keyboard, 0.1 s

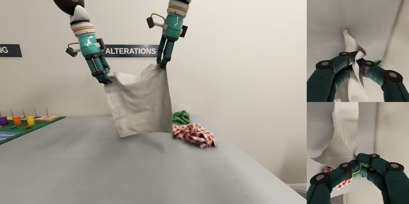R 33 -63 417, -23 86 46, -10 -49 86, 0, tips 0 -5 142, 12 7 145, -12 4 144. L -179 -5 407, 21 91 35, -2 -35 94, 0, tips 0 3 143, 12 -3 146, -12 -2 146. Base. Head 0 12. Camera 1020, 0 20 98, 100 0 0

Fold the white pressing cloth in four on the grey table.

R> a2 f5 w3 k1 e2 L> a3 r4 w5 i1 q1 j2
